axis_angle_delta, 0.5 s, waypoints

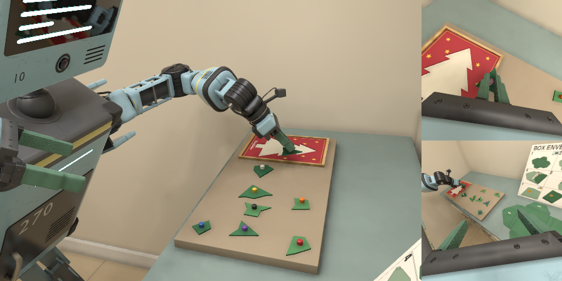R 352 -169 297, 58 64 -50, 73 -68 -3, 110. L 554 464 79, 63 20 -75, 30 -95 0, 11. Base. Camera 727 -542 522, -35 85 -38, 93 36 -5

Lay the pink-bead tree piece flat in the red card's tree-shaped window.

right position: 0.0 0.0 0.0
left position: -2.6 4.6 0.0; rotation: -0.01 0.00 1.00 33.8; gripper: 0.0
base: 0.0 0.0 0.0
